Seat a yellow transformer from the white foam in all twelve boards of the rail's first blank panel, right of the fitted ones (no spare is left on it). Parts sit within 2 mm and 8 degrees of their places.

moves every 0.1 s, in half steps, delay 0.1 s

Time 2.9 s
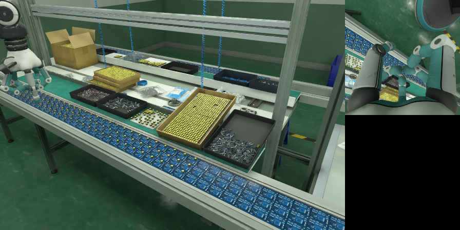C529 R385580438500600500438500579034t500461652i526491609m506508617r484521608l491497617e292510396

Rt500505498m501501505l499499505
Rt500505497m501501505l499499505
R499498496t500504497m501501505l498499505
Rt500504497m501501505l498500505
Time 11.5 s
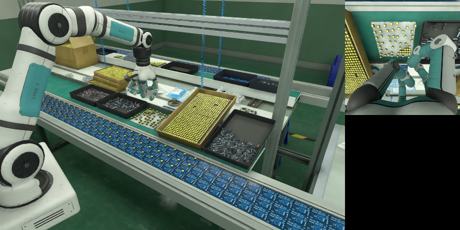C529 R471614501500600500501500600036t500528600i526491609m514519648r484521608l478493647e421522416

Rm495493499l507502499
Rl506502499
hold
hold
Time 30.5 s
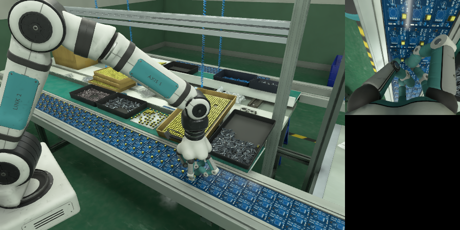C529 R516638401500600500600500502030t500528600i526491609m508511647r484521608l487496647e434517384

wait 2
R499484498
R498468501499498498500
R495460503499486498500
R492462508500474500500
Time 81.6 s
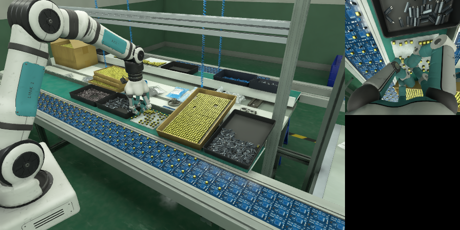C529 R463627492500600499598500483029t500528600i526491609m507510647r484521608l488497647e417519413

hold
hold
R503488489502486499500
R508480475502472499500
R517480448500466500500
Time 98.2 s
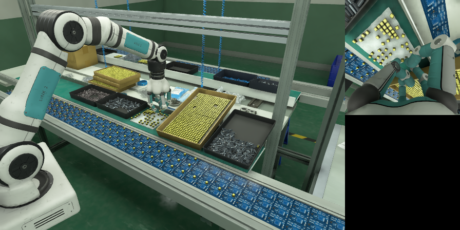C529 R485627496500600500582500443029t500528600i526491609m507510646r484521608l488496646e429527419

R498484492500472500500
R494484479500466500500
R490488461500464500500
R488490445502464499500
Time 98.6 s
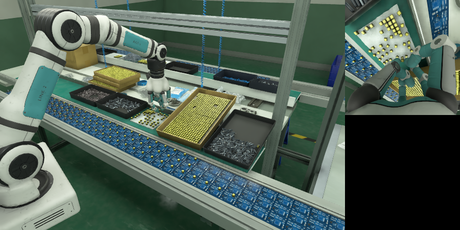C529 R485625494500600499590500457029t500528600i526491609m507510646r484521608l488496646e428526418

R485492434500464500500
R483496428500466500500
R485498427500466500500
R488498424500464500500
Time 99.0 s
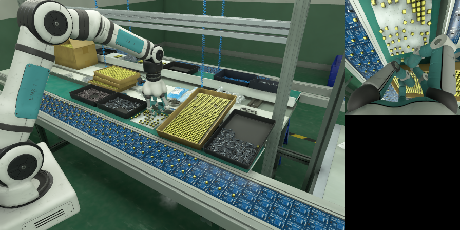C529 R482624481500600500598500482029t500528600i526491609m507510646r484521608l488496646e423519409

R490498424498464501500
R497498424498466501500
R505500424498466501500
R514500426500466500500
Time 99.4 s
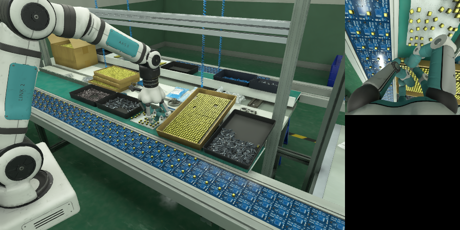C529 R481624465500600500600500509029t500528600i526491609m507510646r484521608l488496646e418515399

R520500428500464500500
R527500431500464500500
R534500431498466501500
R540500434498466501500
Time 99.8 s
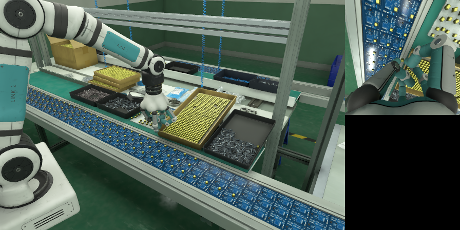C529 R485624450500600501594500534029t500528600i526491609m507510646r484521608l488496646e416513393

R543502437500464500500
R546502440500464500500
R547502442499466498500
R549502444499466498500
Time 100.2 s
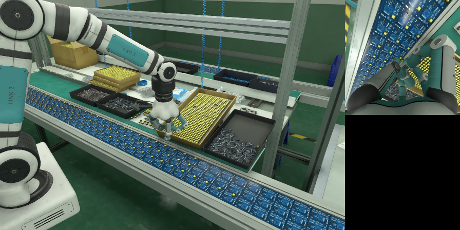C529 R495625437500600501582500558029t500528600i526491609m507510646r484521608l488496646e419513390

R549502444499464498500
R549502444498464501500
R547502442498464501500
R547504442499466498500
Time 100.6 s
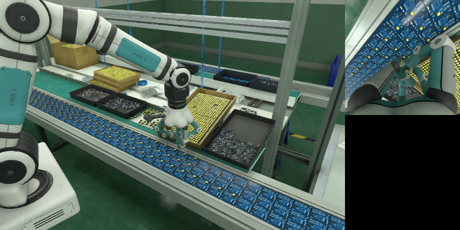C529 R506626426500600500564500577029t500528600i526491609m507510646r484521608l488496646e424514388

R549504444499466498500
R547508444500464500500
R546512448500464500500
R534522458499466498500
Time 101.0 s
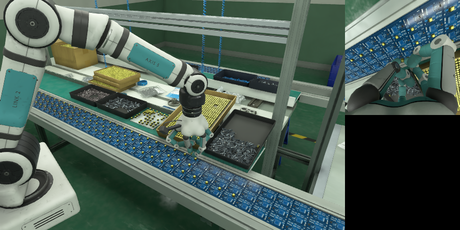C529 R516627414499600500542500591029t500528600i526491609m507510646r484521608l488496646e431516387

R521530472499466498500
R510530485499472498500
R503526495499480498500
R500520500499490498500
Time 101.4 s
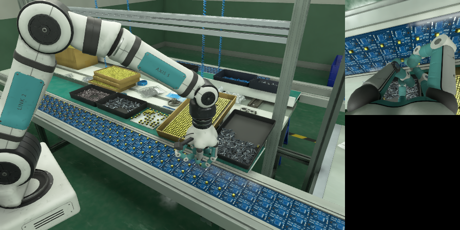C529 R522633408500600500519500598029t500528600i526491609m507510646r484521608l488496646e437519386

R498516501
R498510499500500500500
R498506499
hold
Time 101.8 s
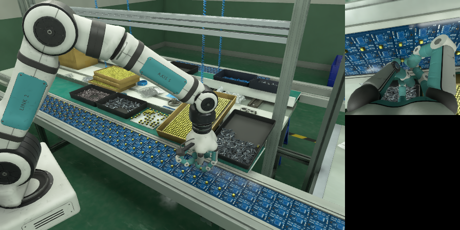C529 R522637408500600500514500599029t500528600i526491609m507510646r484521608l488496646e438520386

hold
hold
hold
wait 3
R498500501
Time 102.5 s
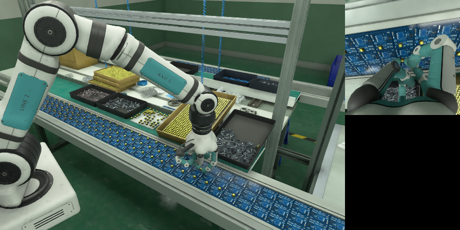C529 R522637408500600500515500599029t500528600i526491609m507510646r484521608l488496646e439520386

hold
hold
hold
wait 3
R499498498500498500500
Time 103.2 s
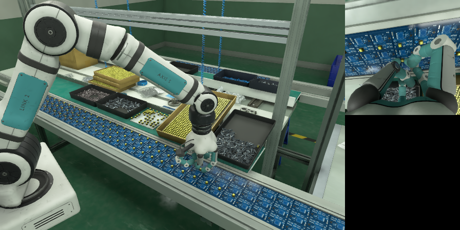C529 R522638408500600500515500599029t500528600i526491609m507510646r484521608l488496646e439520387

R499498498500494500500
hold
hold
hold
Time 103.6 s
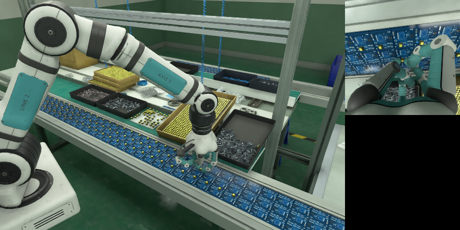C529 R522638408500600500512500599029t500528600i526491609m507510646r484521608l488496646e439520387

hold
hold
Rm501502500l499499500
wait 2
Rl499500500
hold
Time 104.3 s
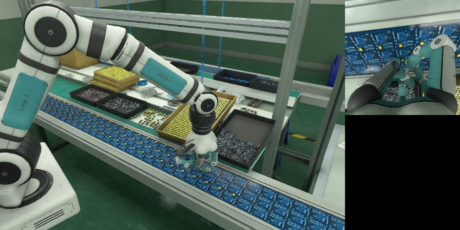C529 R522638408500600500512500599030t500528600i526491609m508511646r484521608l487496646e439520387

hold
hold
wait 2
R499484498
R499468498500504500500
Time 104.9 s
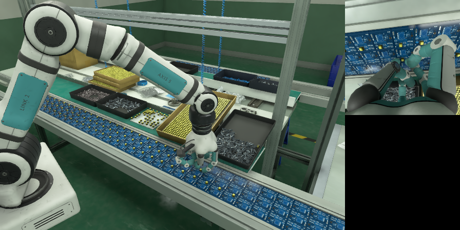C529 R522637408500600500512500599030t500528600i526491609m508512646r484521608l487496646e439520386

R497462503500516500500
R492466508500530500500
R482470519500536500500
R474476526500536500500
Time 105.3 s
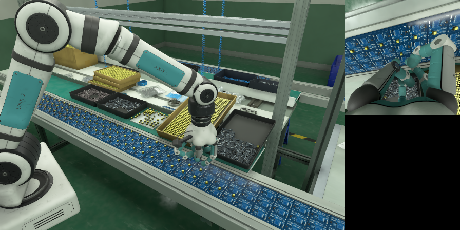C529 R521630409500600500527500596030t500528600i526491609m508512646r484521608l487496646e435518386

R469482531500536500500
R466488536500536500500
R467490538500536500500
R466492536502536499500
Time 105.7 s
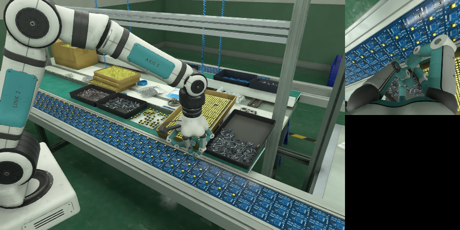C529 R514627416500600500551500586030t500528600i526491609m508512646r484521608l487496646e430516387

R466494536502536499500
R466494536501536502500
R466496536501536502500
R466496536500536500500
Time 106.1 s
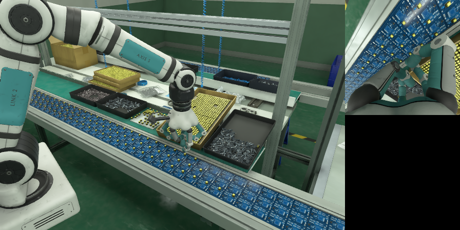C529 R507626424500600500573500569030t500528600i526491609m508512646r484521608l487496646e425514388

R466496536502536499500
R466496536502536499500
R468496535500536500500
R466496536501536502500
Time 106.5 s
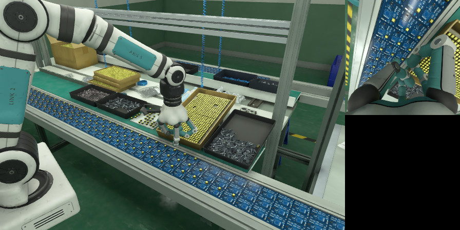C529 R500625432501600500588499547030t500528600i526491609m508512646r484521608l487496646e422513389

R466496536502536501500
R466496536502536499500
R468496535500536500500
R468496535500536500500
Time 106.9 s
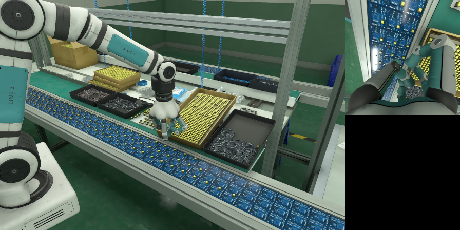C529 R493625440501600500598499522030t500528600i526491609m508512646r484521608l487496646e419513390

R470496537500536500500
R471496539502536501500
R473496540502536501500
R476496542500536500500
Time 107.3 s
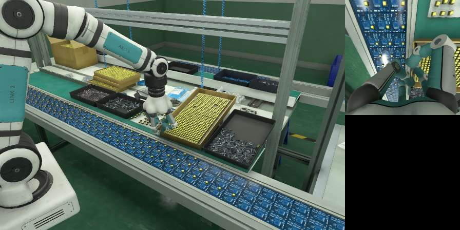C529 R486625448500600500600500495030t500528600i526491609m508512646r484521608l487496646e417513392

R478496543500536500500
R480496542502538499500
R485498543502538499500
R487498545500536500500
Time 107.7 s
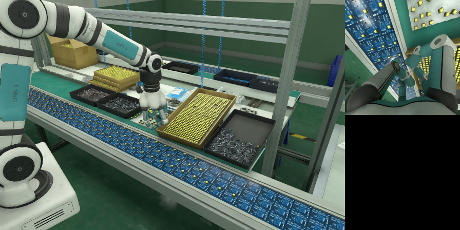C529 R482624458501600500595499467030t500528600i526491609m508512646r484521608l487496646e417513395

R492496548501536502500
R496498547502536501500
R502498545502536499500
R504498547500536500500
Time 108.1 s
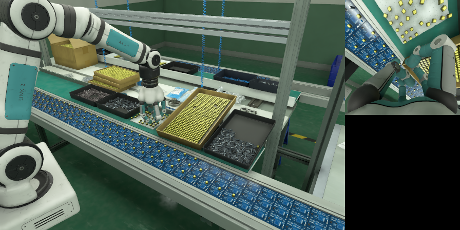C529 R480624468500600500582500443030t500528600i526491609m508512646r484521608l487496646e419515400

R508498547500536500500
R510500547502536499500
R510500545502536499500
R509502543502536499500
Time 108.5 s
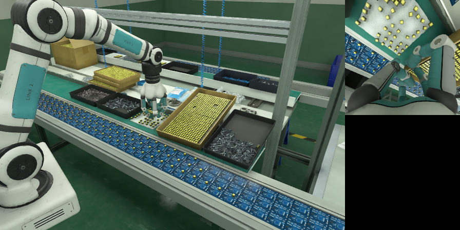C529 R482624479500600500564500423030t500528600i526491609m508512646r484521608l487496646e422518407

R509506541500536500500
R507508535500536500500
R506514523502536499500
R503518512502534499500
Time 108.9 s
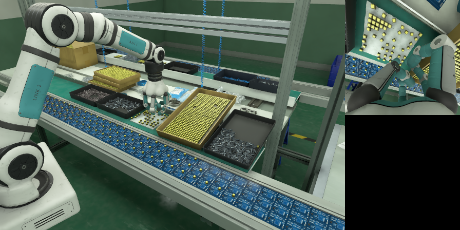C529 R483626488500600499541499409030t500528600i526491609m508512646r484521608l487496646e426523413

R501520504502528499500
R500518500500520500500
R499510498500512500500
R501502498
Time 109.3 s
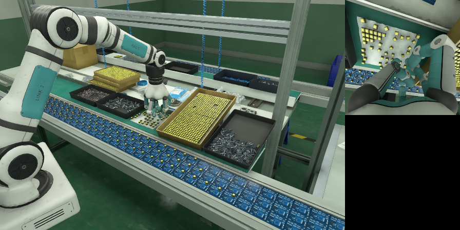C529 R484630489500600499524499403030t500528600i526491609m508512646r484521608l487496646e427524416

hold
hold
hold
hold
hold
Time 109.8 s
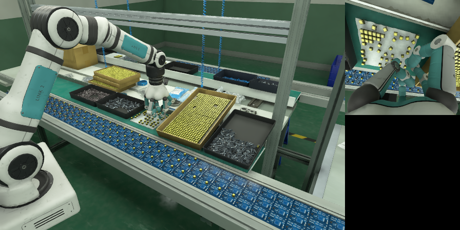C529 R484631489500600500523500403030t500528600i526491609m508512646r484521608l487496646e427525416

hold
R499498496
hold
hold
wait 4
